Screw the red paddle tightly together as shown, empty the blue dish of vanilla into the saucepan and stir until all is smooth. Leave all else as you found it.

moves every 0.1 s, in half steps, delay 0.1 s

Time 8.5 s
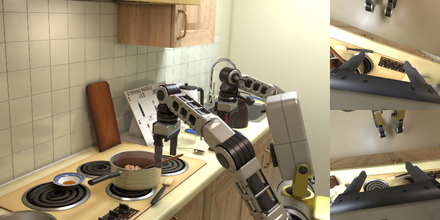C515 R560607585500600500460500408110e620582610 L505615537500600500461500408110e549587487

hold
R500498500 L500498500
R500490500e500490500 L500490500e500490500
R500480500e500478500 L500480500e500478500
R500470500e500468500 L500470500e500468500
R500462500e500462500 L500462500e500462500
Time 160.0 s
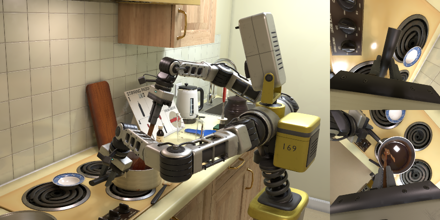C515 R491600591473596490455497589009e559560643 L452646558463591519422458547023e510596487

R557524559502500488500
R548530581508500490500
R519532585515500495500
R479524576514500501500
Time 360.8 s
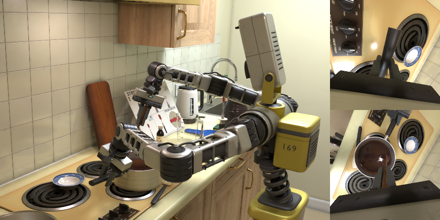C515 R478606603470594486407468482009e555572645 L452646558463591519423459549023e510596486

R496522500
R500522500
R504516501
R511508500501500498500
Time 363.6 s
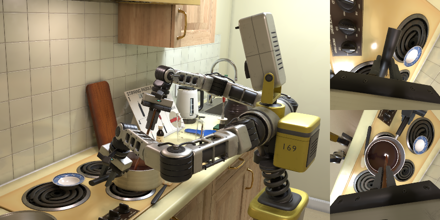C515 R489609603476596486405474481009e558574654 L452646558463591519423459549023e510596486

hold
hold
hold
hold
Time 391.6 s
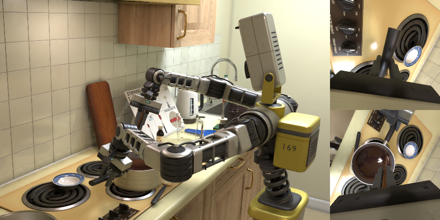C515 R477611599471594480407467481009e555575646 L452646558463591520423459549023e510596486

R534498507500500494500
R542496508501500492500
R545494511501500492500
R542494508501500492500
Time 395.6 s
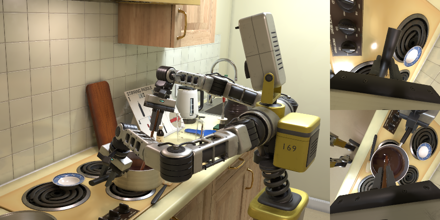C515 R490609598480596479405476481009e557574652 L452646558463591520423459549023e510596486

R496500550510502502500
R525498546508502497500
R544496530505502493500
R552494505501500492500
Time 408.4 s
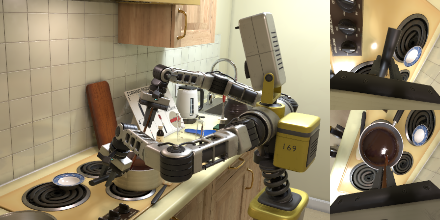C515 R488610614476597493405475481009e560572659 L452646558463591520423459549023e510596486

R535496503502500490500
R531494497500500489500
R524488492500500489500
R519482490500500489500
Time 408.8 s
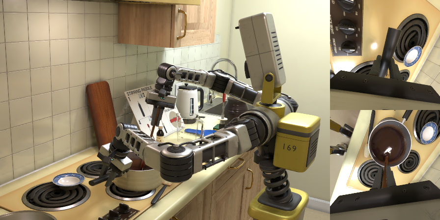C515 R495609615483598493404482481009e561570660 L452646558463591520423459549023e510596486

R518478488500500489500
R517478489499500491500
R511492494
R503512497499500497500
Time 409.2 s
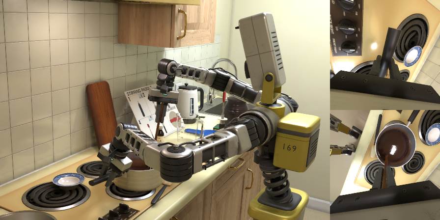C515 R499604612489599493402488481009e561568658 L452646558463591520423459549023e510596486

R500522500
R495518502501500503500
R488512504502500507500
R482508502498500510500
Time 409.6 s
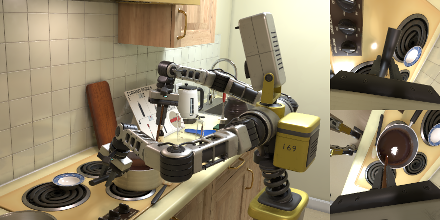C515 R498608612489599493403488481009e560570659 L452646558463591520423459549023e510596486

R477506493495500513500
R474504485494500515500
R473504475495498513500
R474504468495498509500
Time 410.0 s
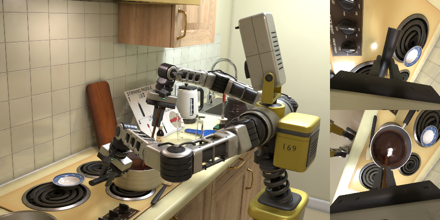C515 R493609610479597490404478482009e560572659 L452646558463591520423459549023e510596486

R479502466494498504500
R486500469495500502500
R493500480
R498500495497500501500
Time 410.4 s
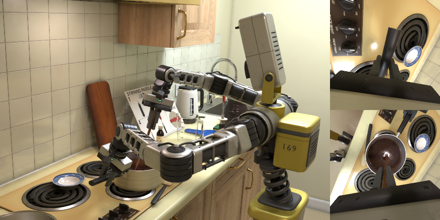C515 R489610604477596486405474482009e558572654 L452646558463591520423459549023e510596486

hold
hold
hold
hold
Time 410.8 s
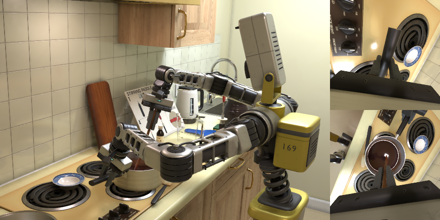C515 R489610604476596486405474482009e558573655 L452646558463591520423459549023e510596486

R500500500
hold
hold
hold
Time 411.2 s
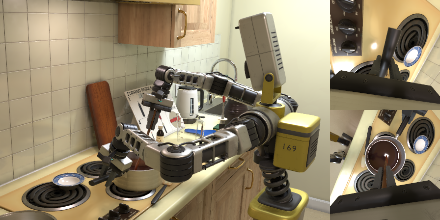C515 R489610604476596486405474482009e558573655 L452646558463591520423459549023e510596486

hold
hold
hold
hold
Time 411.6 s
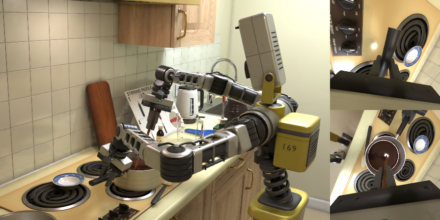C515 R489610604476596486405474482009e558573655 L452646558463591520423459549023e510596486

hold
hold
hold
hold
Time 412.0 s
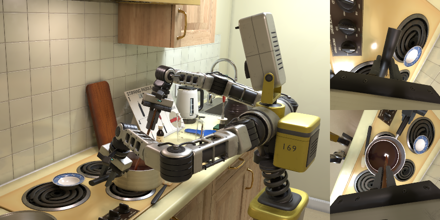C515 R489610604476596486405474482009e558573655 L452646558463591520423459549023e510596486

hold
hold
R518498514500498496500
R535496525497498492500
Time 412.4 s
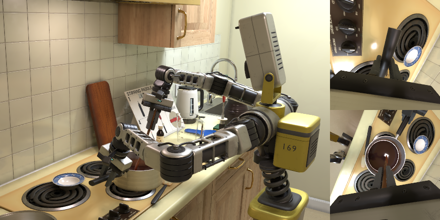C515 R490610604477596486405474481009e559572656 L452646558463591520423459549023e510596486

R545496507495498492500
R543496478495498492500
R519498456493498495500
R489500451490498498500
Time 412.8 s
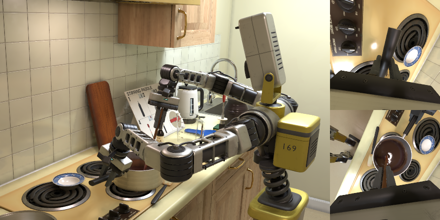C515 R498609603482597482404479481009e560573659 L452646558463591520423459549023e510596486

R463504464492498503500
R448506486496500509500
R449508516500502511500
R461506540505502510500
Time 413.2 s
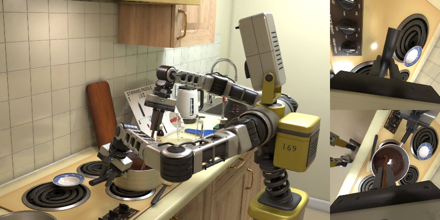C515 R491609597480596479405476481009e557574652 L452646558463591519423459549023e510596486

R488504553509502505500
R516500551510502497500
R543496534507502492500
R554494510504500491500
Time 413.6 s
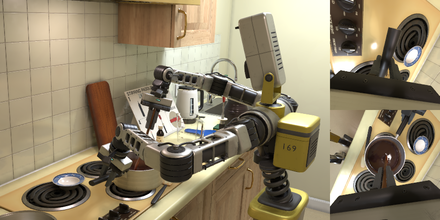C515 R491609607479596484405476481009e560573659 L452646558463591519423459549023e510596486

R551494484497500490500
R539496461492498493500
R511500449491498496500
R487502446490498503500
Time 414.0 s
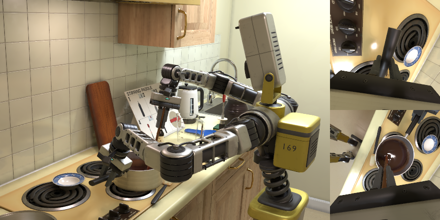C515 R500608603484597482404481481009e560573659 L452646558463591519423459549023e510596486

R463504458491498507500
R445506476494498510500
R439508502498500512500
R444508523504502512500
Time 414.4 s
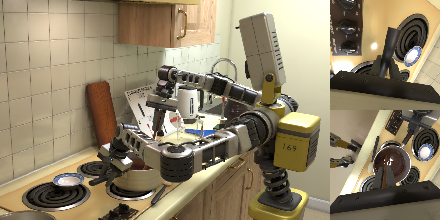C515 R492609595481596477405477481009e557574652 L452646558463591520423459549023e510596486

R462506547507504509500
R486504559511504504500
R513502559513504501500
R536498546510502495500
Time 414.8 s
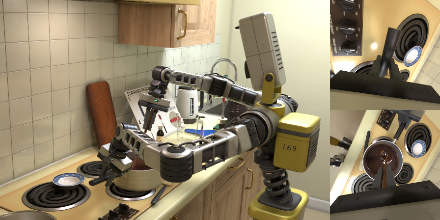C515 R487610605476596482405473482009e558573656 L452646558463591520423459549023e510596486

R552494527506500490500
R558494505501500487500
R553496480495498490500
R541498462492498493500
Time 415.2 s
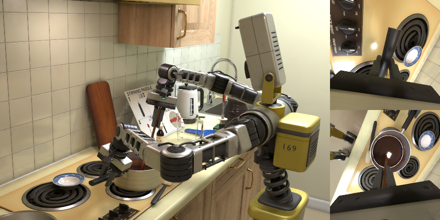C515 R498609609482597485404480481009e561572662 L452646558463591520423459549023e510596486

R520500450491498496500
R497500443489498500500
R472502450490498503500
R454504463493498508500
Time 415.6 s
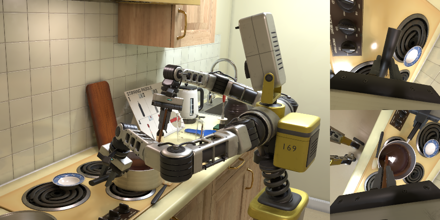C515 R500609598485596478404480481009e559573657 L452646558463591520423459549023e510596486

R445504483498500512500
R442504501500502511500
R446504524505502510500
R457506543509502510500
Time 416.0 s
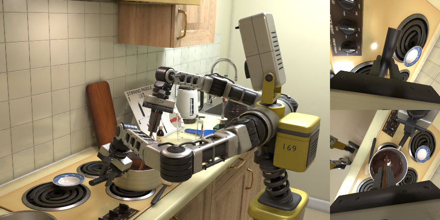C515 R489609595479595476405475481009e556574650 L452646558463591519423459549023e510596486

R480504557510504506500
R502500561510504502500
R526500555512504496500
R544498541510502491500
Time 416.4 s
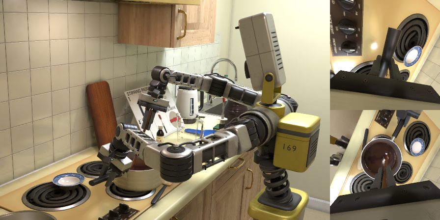C515 R486610606475595482406472482009e559574657 L452646558463591520423459549023e510596486

R556496522507500488500
R561496502503500486500
R557498481499500487500
R547498462494498489500
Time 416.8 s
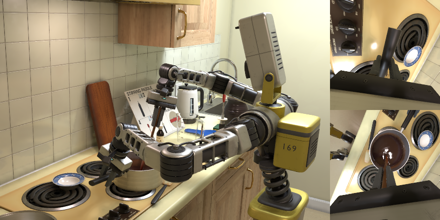C515 R498609610481597486404479481009e562572663 L452646558463591520423459549023e510596486

R526498450490498494500
R505498442488498498500
R482500446490498503500
R467502453491498507500
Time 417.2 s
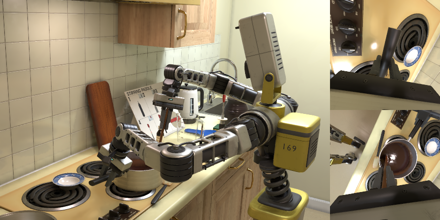C515 R502608599486597479404482481009e559573658 L452646558463591520423459549023e510596486

R452504468495498509500
R442504484496500509500
R441506503500502511500
R446506522504502512500
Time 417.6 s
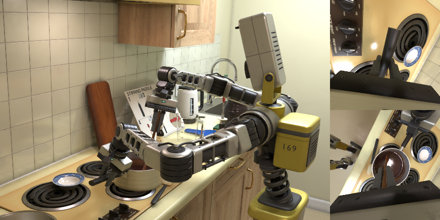C515 R491609593480595476405475481009e556574651 L452646558463591520423459549023e510596486

R458504542507502509500
R474502554509502505500
R496500559510504502500
R517498556510504497500
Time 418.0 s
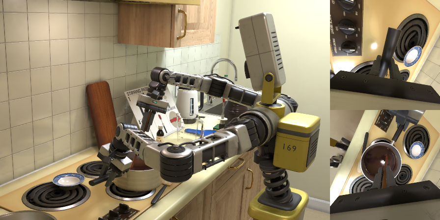C515 R484610602474595481406471481009e557574653 L452646558463591520423459549023e510596486

R536496546509502493500
R549496534509500488500
R558496516505500487500
R559496497501500487500
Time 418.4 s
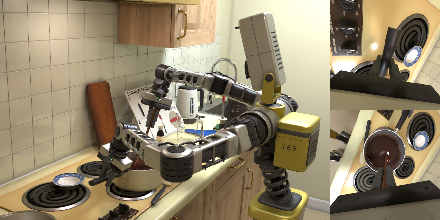C515 R492609611478597487405476481009e561572661 L452646558463591520423459549023e510596486

R554496478496500488500
R544498464492498488500
R525500452490498492500
R503500448490498498500
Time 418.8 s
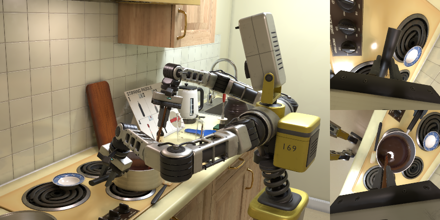C515 R502608606485598484403482481009e561572662 L452646558463591520423459549023e510596486

R488500454491498501500
R482502465492498503500
R486502482
R493500495497500501500
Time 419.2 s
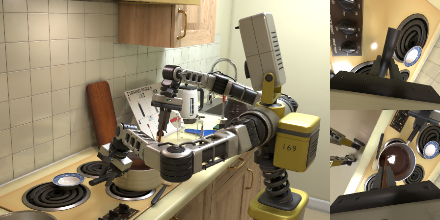C515 R500609597485596479404480481009e559573657 L452646558463591520423459549023e510596486

hold
hold
hold
hold
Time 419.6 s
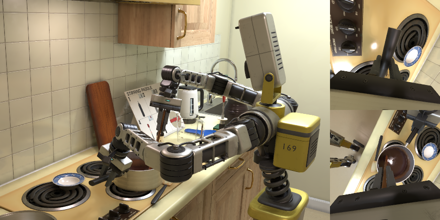C515 R500609597485596478404480481009e559573658 L452646558463591520423459549023e510596486

hold
hold
hold
hold
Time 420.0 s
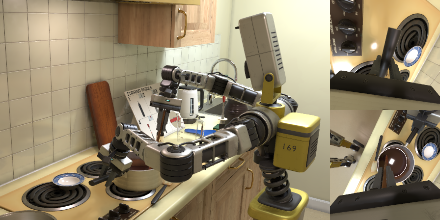C515 R500609597485596478404480481009e559573658 L452646558463591520423459549023e510596486

hold
hold
hold
hold
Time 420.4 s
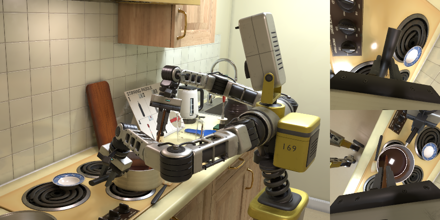C515 R500609597484596478404480481009e559573658 L452646558463591520423459549023e510596486

hold
hold
hold
hold
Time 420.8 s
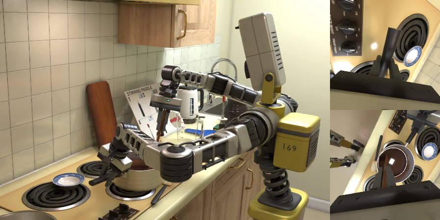C515 R500609597484596478404480481009e559573658 L452646558463591520423459549023e510596486

hold
hold
hold
hold
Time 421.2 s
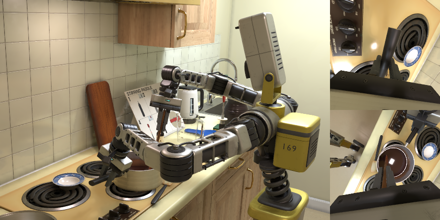C515 R500609597484596478404480481009e559573658 L452646558463591520423459549023e510596486

hold
hold
hold
hold
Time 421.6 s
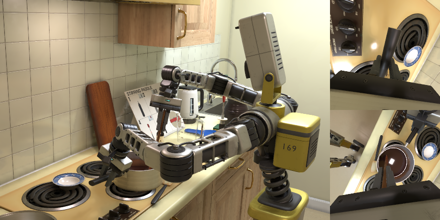C515 R500609597484596478404480481009e559573658 L452646558463591520423459549023e510596486

hold
hold
R484500485499500504500
R465502474497500507500
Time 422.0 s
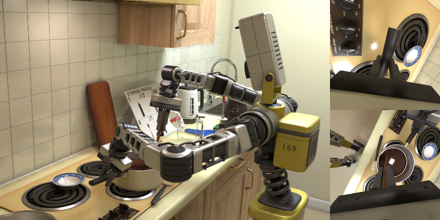C515 R499609597484596478404480481009e558573656 L452646558463591519423459549023e510596486

R449506478498500510500
R439506496499500513500
R441504520502500511500
R452504541507502509500
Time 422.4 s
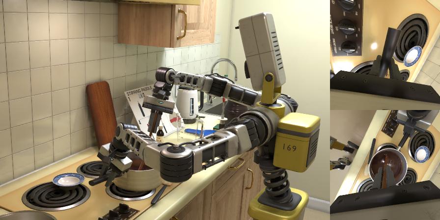C515 R488610594477595477406473481009e556574649 L452646558463591519423459549023e510596486

R474502556510504506500
R497500563510504502500
R522498560510502495500
R541496550509502493500
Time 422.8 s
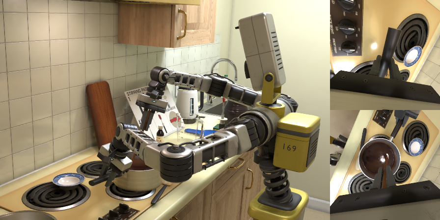C515 R484610606474595484406471482009e558573654 L452646558463591520423459549023e510596486

R554494532506502490500
R561494515502500488500
R560494495500500489500
R556496479495500490500
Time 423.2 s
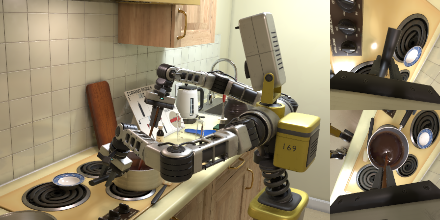C515 R496609612481597488404479481009e562572663 L452646558463591520423459549023e510596486

R545498462493498491500
R531498448490496492500
R510500442489498496500
R488502442489498502500
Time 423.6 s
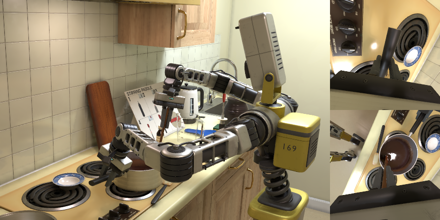C515 R504608603486597483403483481009e561572661 L452646558463591520423459549023e510596486

R469502447490498505500
R454504458491498507500
R442506477494500510500
R436506494498500512500
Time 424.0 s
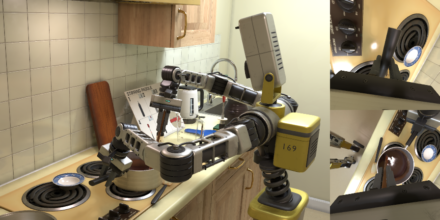C515 R497609593483596476404478481009e557574653 L452646558463591519423459549023e510596486

R438504515502502511500
R446504533506502511500
R463502550510502508500
R483502560511504504500
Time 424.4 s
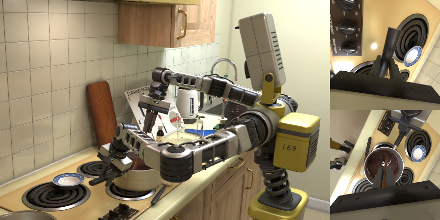C515 R484610597476595479406471481009e556574649 L452646558463591519423459549023e510596486

R508498563511504500500
R531496557510502495500
R548496542507502492500
R560496523504502489500
